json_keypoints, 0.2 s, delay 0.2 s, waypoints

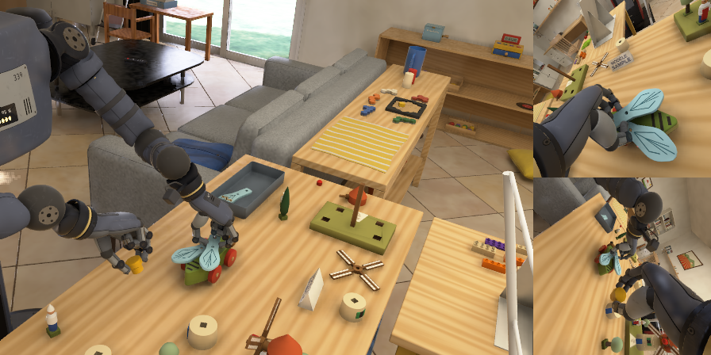R 488 -127 150, 39 9 -92, 25 95 20, 23, tips 16 27 124, 24 66 125, 6 65 125, -10 43 56, -22 42 51. L 564 87 64, 0 -4 -100, -96 -27 1, 12, tips 17 -28 107, 18 -64 108, 6 -45 63, -10 -43 56, -22 -42 51. Camera 912 -781 781, -24 84 -49, 94 33 11
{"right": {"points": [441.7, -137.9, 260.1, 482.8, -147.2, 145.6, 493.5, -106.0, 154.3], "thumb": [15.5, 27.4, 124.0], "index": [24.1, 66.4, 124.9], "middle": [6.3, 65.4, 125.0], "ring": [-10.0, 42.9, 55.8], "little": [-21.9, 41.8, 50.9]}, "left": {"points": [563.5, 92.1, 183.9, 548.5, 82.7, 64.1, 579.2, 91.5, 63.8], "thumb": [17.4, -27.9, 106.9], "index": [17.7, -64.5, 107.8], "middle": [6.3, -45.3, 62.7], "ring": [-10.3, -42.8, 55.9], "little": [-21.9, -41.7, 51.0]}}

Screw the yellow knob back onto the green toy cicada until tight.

{"right": {"points": [441.1, -137.7, 260.5, 484.1, -139.8, 147.6, 491.0, -113.0, 153.2], "thumb": [17.6, 45.5, 119.0], "index": [22.3, 56.2, 121.8], "middle": [6.0, 58.0, 122.4], "ring": [-10.3, 42.4, 56.0], "little": [-21.3, 40.9, 51.5]}, "left": {"points": [563.7, 92.1, 176.8, 554.6, 84.4, 57.0, 573.8, 89.9, 56.8], "thumb": [17.8, -36.8, 103.0], "index": [19.3, -55.6, 103.5], "middle": [6.4, -44.4, 62.6], "ring": [-10.4, -43.0, 55.5], "little": [-21.3, -41.3, 51.1]}}
